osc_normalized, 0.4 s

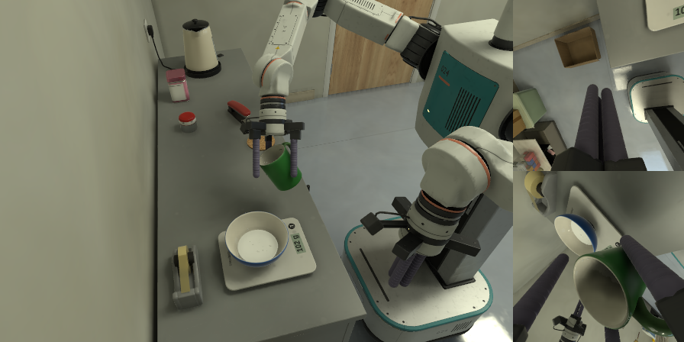R 611 21 954, 17 62 -76, 2 -78 -63, 91. L 471 366 973, 21 11 -97, -3 -99 -12, 8. Camera 758 614 1524, -13 -72 -68, -98 22 -4

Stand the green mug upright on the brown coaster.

[-0.035, -0.603, -0.027, -0.152, -0.312, 0.001, -0.40, 0.001, -0.003, 0.001, 0.000, 0.000, 0.000, 1.00]
